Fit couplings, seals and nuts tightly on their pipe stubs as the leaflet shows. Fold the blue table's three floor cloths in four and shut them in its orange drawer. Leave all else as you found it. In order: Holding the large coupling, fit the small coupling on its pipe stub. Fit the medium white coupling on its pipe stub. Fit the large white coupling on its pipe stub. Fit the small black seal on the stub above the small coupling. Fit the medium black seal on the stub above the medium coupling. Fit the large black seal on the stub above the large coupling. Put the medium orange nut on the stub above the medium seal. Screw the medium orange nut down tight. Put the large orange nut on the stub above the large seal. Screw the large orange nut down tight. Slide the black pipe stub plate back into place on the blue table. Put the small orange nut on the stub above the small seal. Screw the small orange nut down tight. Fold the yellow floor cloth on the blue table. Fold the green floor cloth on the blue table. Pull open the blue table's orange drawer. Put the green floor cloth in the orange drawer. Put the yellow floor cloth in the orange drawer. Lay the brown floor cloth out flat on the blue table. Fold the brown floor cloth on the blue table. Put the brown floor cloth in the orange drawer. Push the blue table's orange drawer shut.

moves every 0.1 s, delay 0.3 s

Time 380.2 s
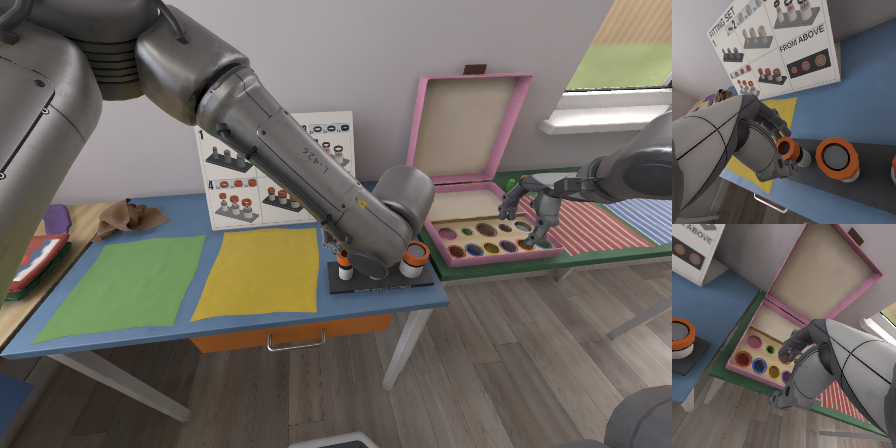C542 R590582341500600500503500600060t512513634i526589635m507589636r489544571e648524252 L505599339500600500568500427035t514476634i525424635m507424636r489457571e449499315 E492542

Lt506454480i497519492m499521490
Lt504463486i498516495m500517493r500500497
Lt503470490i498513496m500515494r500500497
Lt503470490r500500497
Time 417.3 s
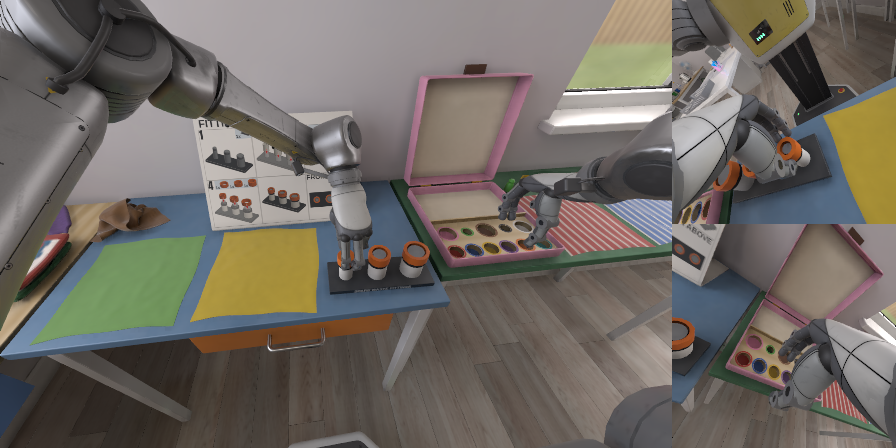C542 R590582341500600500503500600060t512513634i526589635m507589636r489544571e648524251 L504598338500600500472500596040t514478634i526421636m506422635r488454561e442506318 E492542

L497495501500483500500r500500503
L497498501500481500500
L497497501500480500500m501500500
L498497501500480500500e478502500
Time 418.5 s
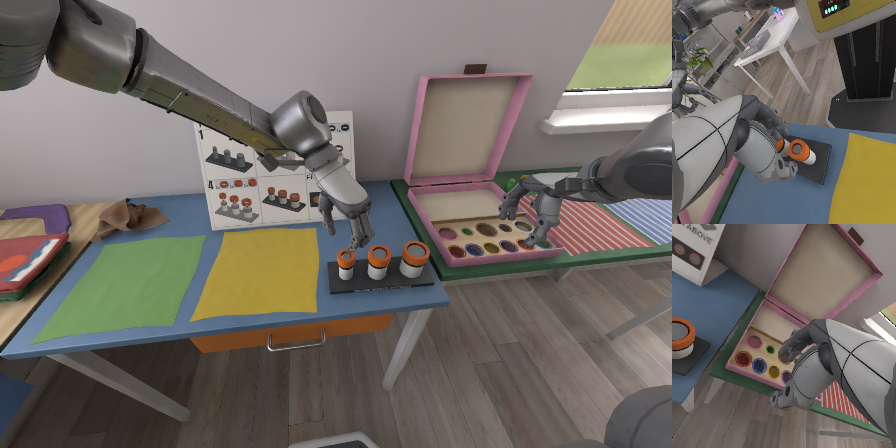C542 R590582341500600500503500600060t512513634i526589635m507589636r489544571e648524252 L503588341500600500421500561043t514479634i525420636m507419635r489456571e426497312 E492542

L497498502500481500500
L497498502500481500500
L498499502501480500500
L497498502501480500500
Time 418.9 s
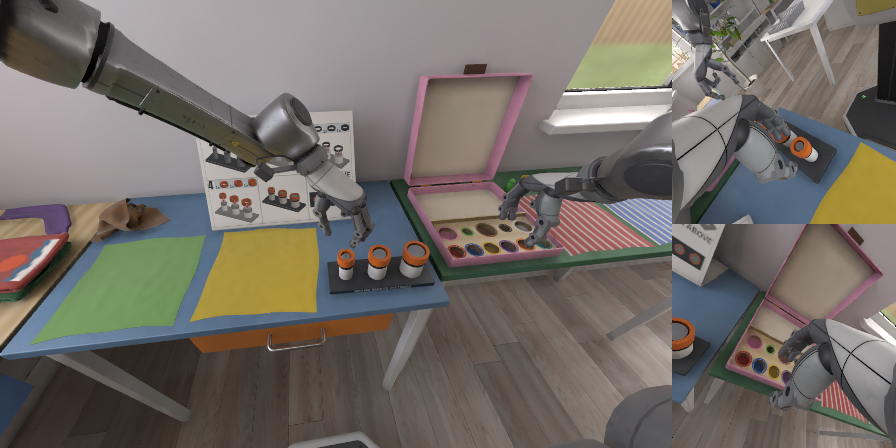C542 R590582341500600500503500600060t512513634i526589635m507589636r489544571e648524252 L502588342500600500406500535043t514479634i525420636m507419635r489456571e420494309 E492542

L496498503501481500500
L495498506500481499500
L495499508500480499500
L494499508501480500500
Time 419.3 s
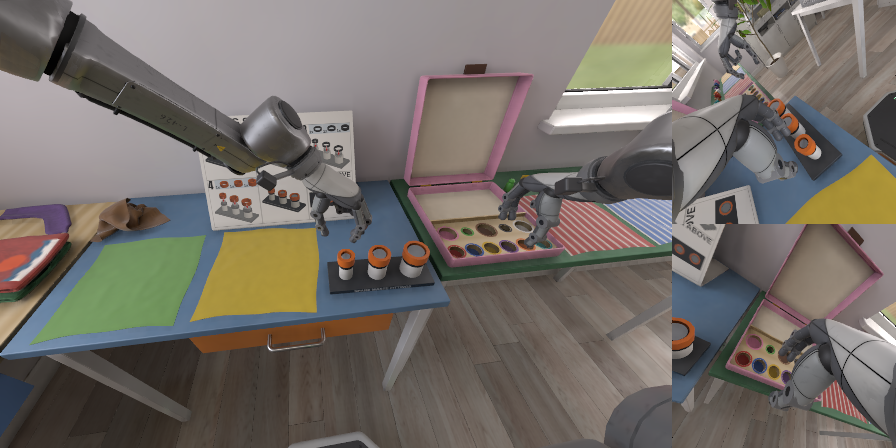C542 R590582341500600500503500600060t512513634i526589635m507589636r489544571e648524252 L501588343499600500400499507043t514479634i525420636m507419635r489456571e417490305 E492542

L495499508501480500500
L495499508501480500500
L495499508500481500500
L494499508500481500500
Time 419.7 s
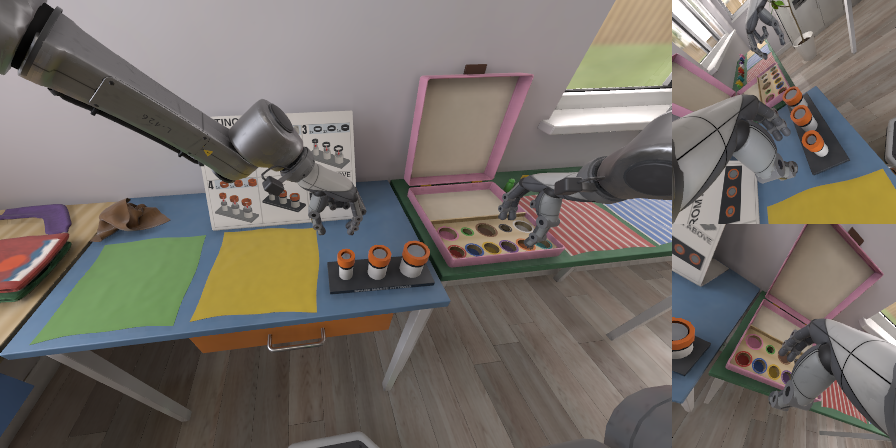C542 R590582341500600500503500600060t512513634i526589635m507589636r489544571e648524252 L499588346500600499402500478043t514479634i525420636m507419635r489456571e416487303 E492542

L495499508501480500500
L495499508501480500500
L495499507500481501500
L494499508500481501500
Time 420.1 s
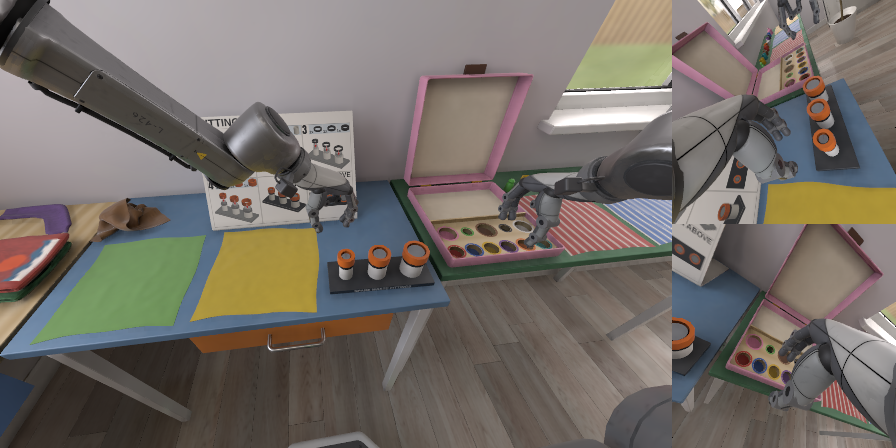C542 R590582341500600500503500600060t512513634i526589635m507589636r489544571e648524252 L497588350500600499413500451043t514479634i525420636m507419635r489456571e417484301 E492542

L495499508501480500500
L495499508501480500500
L496499506501485500500
L498499502501492501500
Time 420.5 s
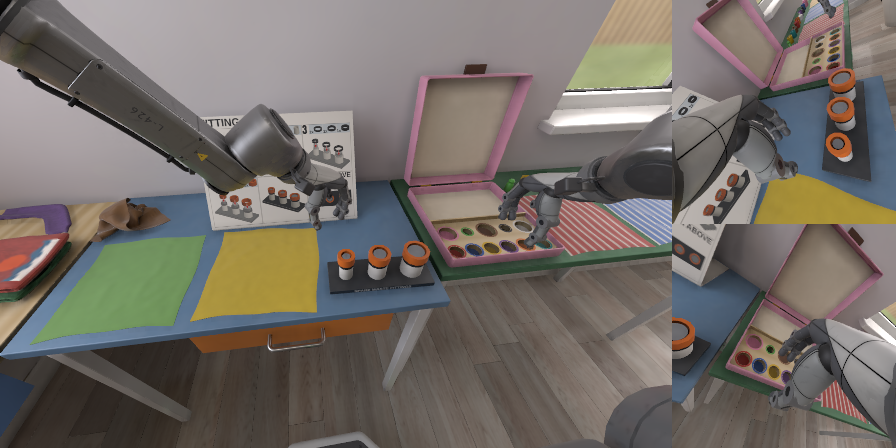C542 R590582341500600500503500600060t512513634i526589635m507589636r489544571e648524252 L495588354500600499430499429043t514479634i525420636m507419635r489456571e422480299 E492542

hold
L499499499
hold
B498502500
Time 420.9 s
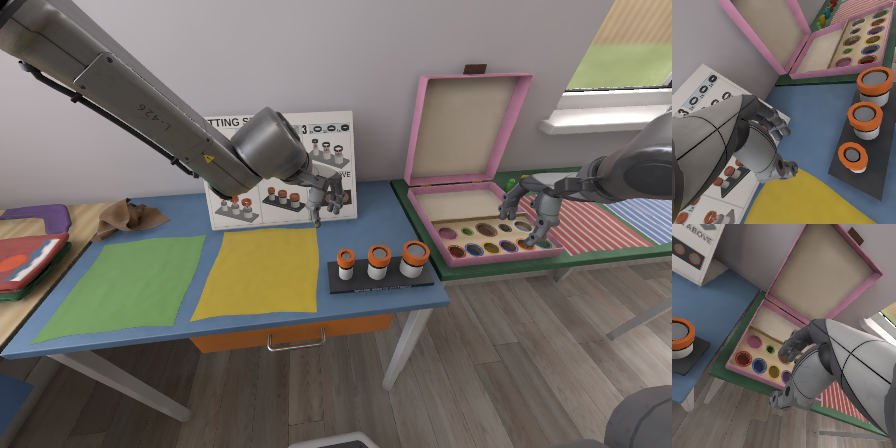C542 R590582341500600500503500600060t512513634i526589635m507589636r489544571e648524252 L494588357500600500447500415043t514479634i525420636m507419635r489456571e426478298 E492542

B493510500
B485520500
B477531500
B470540500
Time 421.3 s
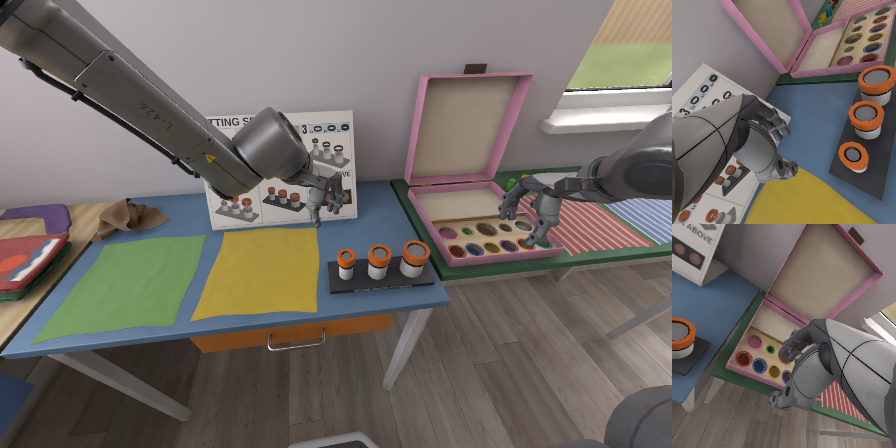C542 R590582341500600500503500600060t512513634i526589635m507589636r489544571e648524252 L494588357499600500447500415043t514479634i525420636m507419635r489456571e427477297 E492542

B465546500
B462550500
B461552500
B461552500
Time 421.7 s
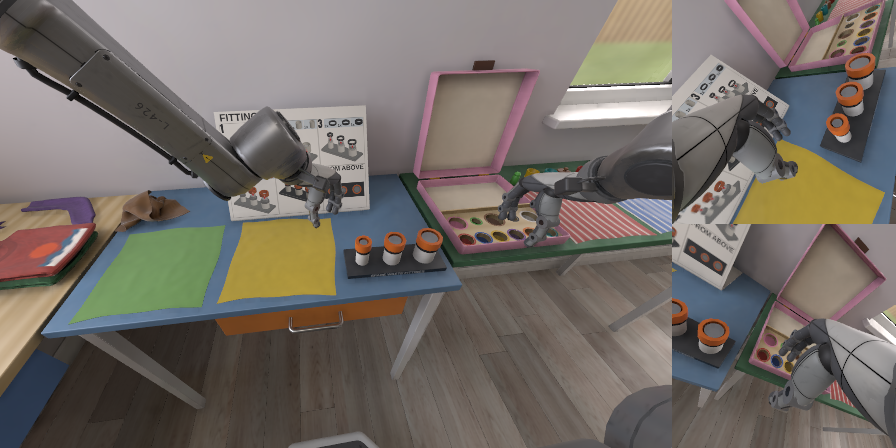C542 R589581340500600500503500600060t512513634i526589635m507589636r489544571e650524254 L493587357500600500447500415043t514479634i525420636m507419635r489456571e428477299 E492542

B463549501
B468544501
B474536500
B480526500
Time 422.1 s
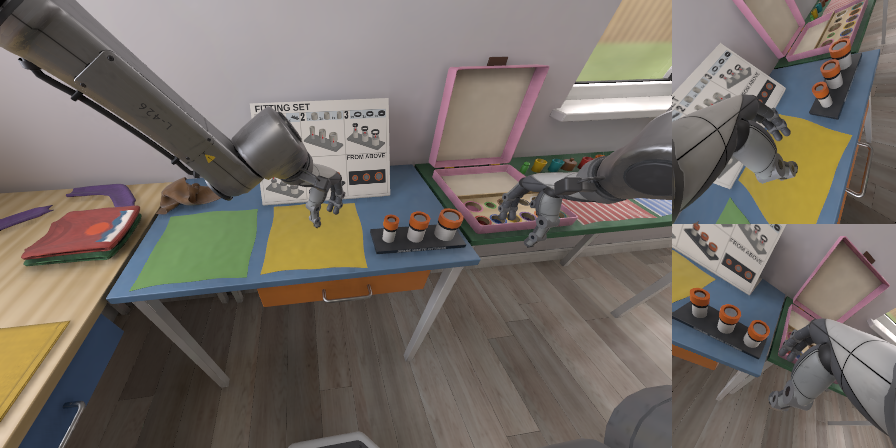C542 R590581341500600500503500600060t512513634i526589635m507589636r489544571e651524254 L494588357500600500447500415043t514479634i525420636m507419635r489456571e429477300 E492542

B488516500
hold
hold
hold
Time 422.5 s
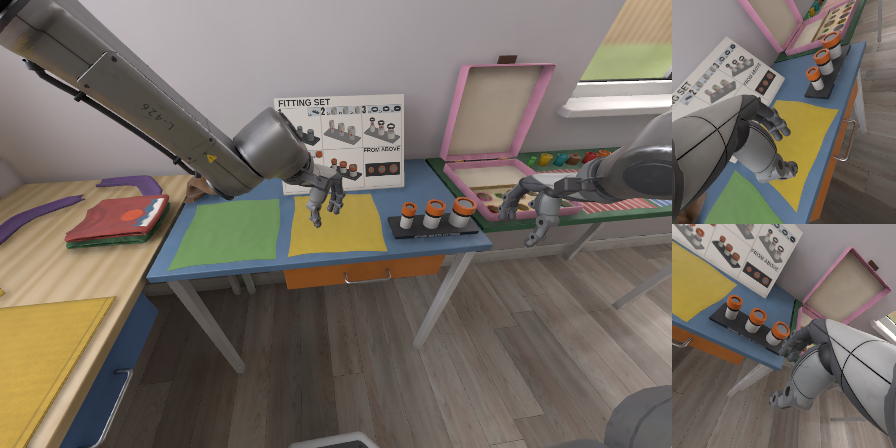C542 R590581341501600500503500600060t512513634i526589635m507589636r489544571e650524253 L494588358500600500447500415043t514479634i525420636m507419635r489456571e429478299 E492542

hold
hold
hold
hold
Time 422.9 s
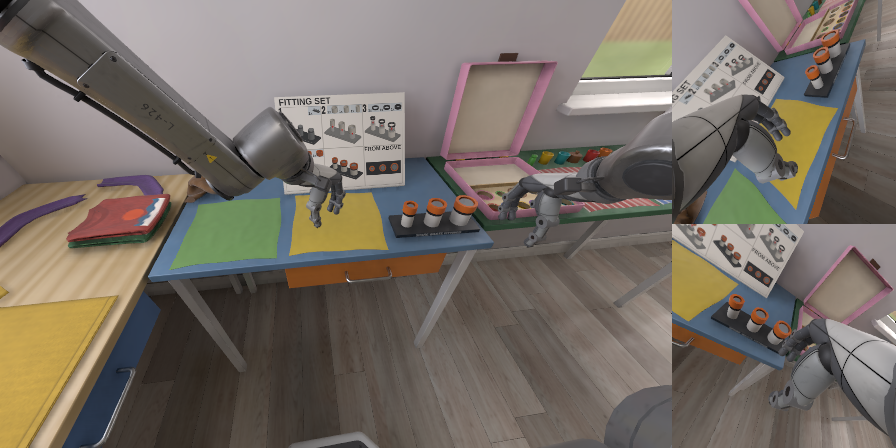C542 R590582341500600500503500600060t512513634i526589635m507589636r489544571e648524251 L494588357499600500447500415043t514479634i525420636m507419635r489456571e427478297 E492542

hold
E504498
E517492
E532485
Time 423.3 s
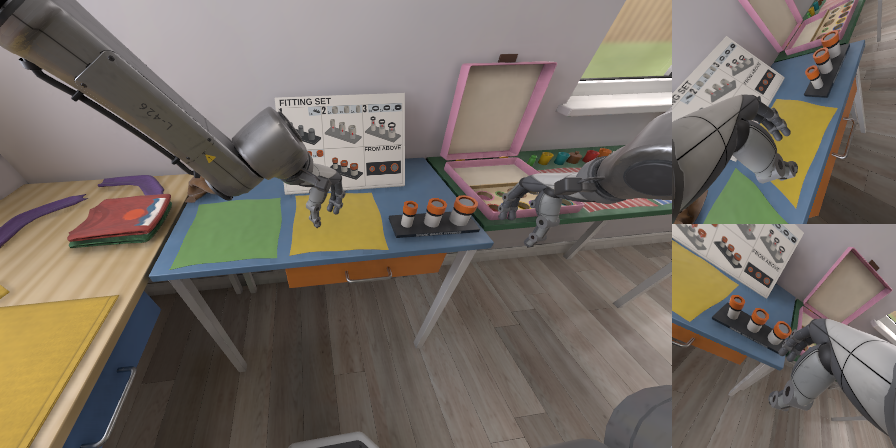C542 R590582341500600500503500600060t512513634i526589635m507589636r489544571e648524252 L494588357500600500447500415043t514479634i525420636m507419635r489456571e427477298 E492542

E535483
hold
L499499499
hold
